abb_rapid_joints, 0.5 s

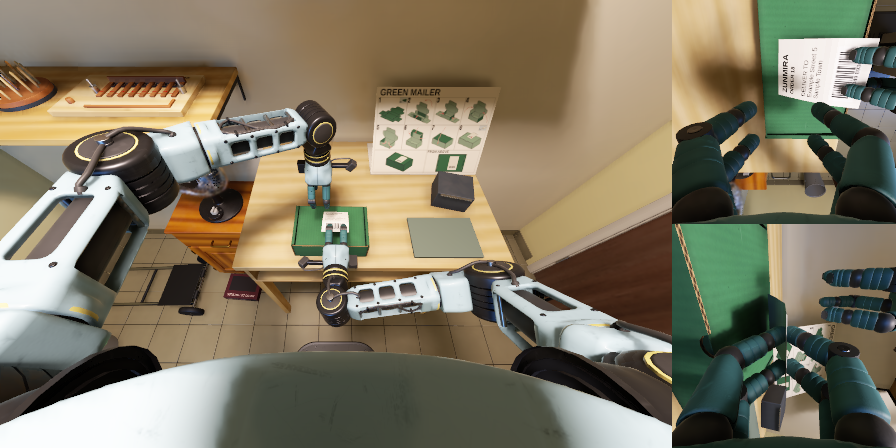R joints 39 18 -102 102 -41 -94 102, 441 -2 983, 98 -2 -21, 21 0 98, 0, tips 19 -3 130, 19 7 131, -19 6 130, -19 -4 128. L joints 85 16 -96 74 87 -81 58, 525 43 1032, 0 0 -100, -100 1 0, 50, tips 18 33 131, 19 -33 131, -19 -33 131, -19 33 131. Torso joints 838. Base. Head 0 58. Camera 123 0 1524, 53 0 -85, 0 -100 0
T_ROB_R: MoveAbsJ [39.0,17.5,-101.7,101.8,-41.3,-93.9,102.0], vmax, fine, tool0;
T_ROB_R: g_MoveTo 0.0;
T_ROB_R: Set_thumb [18.6,-3.2,129.9];
T_ROB_R: Set_index [18.6,6.8,130.5];
T_ROB_R: Set_middle [-18.6,6.5,130.3];
T_ROB_R: Set_ring [-18.6,-4.0,128.3];
T_ROB_L: MoveAbsJ [85.1,15.8,-96.4,73.7,87.5,-81.4,57.9], vmax, fine, tool0;
T_ROB_L: g_MoveTo 49.8;
T_ROB_L: Set_thumb [18.4,33.0,131.2];
T_ROB_L: Set_index [18.6,-33.0,131.4];
T_ROB_L: Set_middle [-18.6,-33.3,131.2];
T_ROB_L: Set_ring [-18.6,32.7,131.1];
Set_torso [838.1];
Set_base [0.0,0.0,0.0];
Set_head [0.1,57.9];

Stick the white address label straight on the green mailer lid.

T_ROB_R: MoveAbsJ [39.8,20.5,-92.8,110.0,-20.4,-91.3,92.8], vmax, fine, tool0;
T_ROB_R: Set_thumb [18.6,15.0,119.3];
T_ROB_R: Set_index [18.6,-23.1,110.6];
T_ROB_R: Set_middle [-18.6,-19.5,113.3];
T_ROB_R: Set_ring [-18.6,17.3,113.7];
T_ROB_L: MoveAbsJ [81.2,7.1,-97.3,65.1,85.4,-78.8,58.5], vmax, fine, tool0;
T_ROB_L: g_MoveTo 20.6;
T_ROB_L: Set_thumb [18.4,20.5,130.3];
T_ROB_L: Set_index [18.6,-20.5,130.6];
T_ROB_L: Set_middle [-18.6,-21.0,130.3];
T_ROB_L: Set_ring [-18.6,20.3,130.3];
Set_base [0.1,-0.1,0.0];
